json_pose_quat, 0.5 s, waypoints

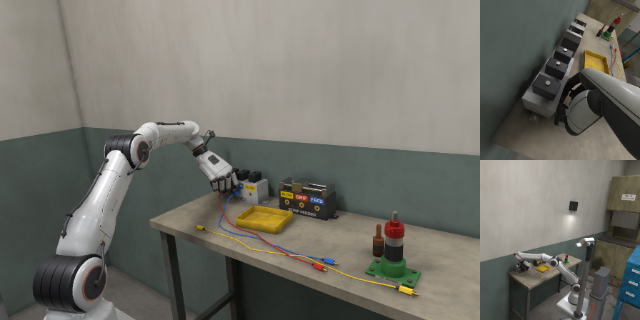R 780 155 894, 27 14 -95, -7 -98 -16, 0, tips 21 57 154, 28 84 157, 9 64 89, -14 61 80, -31 59 72. Base. Camera -213 -705 1355, 77 59 -24, 59 -80 -8
{"arm": {"position": [0.780, 0.155, 0.894], "rotation": [0.075, -0.987, 0.044, -0.132], "gripper": 0.000, "thumb": [0.021, 0.057, 0.154], "index": [0.028, 0.084, 0.157], "middle": [0.009, 0.064, 0.089], "ring": [-0.014, 0.061, 0.080], "little": [-0.031, 0.059, 0.072]}, "base": [0.000, 0.000, 0.000]}

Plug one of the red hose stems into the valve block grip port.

{"arm": {"position": [0.769, 0.149, 0.918], "rotation": [0.080, -0.985, 0.010, -0.153], "gripper": 0.008, "thumb": [0.021, 0.046, 0.154], "index": [0.024, 0.091, 0.157], "middle": [0.009, 0.063, 0.094], "ring": [-0.014, 0.061, 0.083], "little": [-0.031, 0.058, 0.074]}}
